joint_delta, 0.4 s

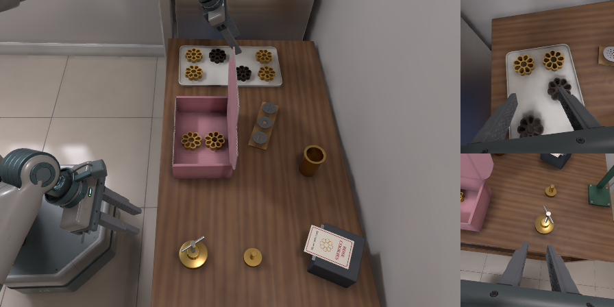R joints 81 67 -62 136 -107 94 65, 543 -332 191, 50 0 -86, -1 -100 0, 35. L joints 79 44 -71 81 -116 75 35, 818 353 106, 49 -1 -87, 0 -100 1, 78. Torso joints 660. Base. Camera 695 -633 949, 8 53 -85, 100 -5 6

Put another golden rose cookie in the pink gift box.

R500501500501501500500500 L515363506159523406303500 B500500500
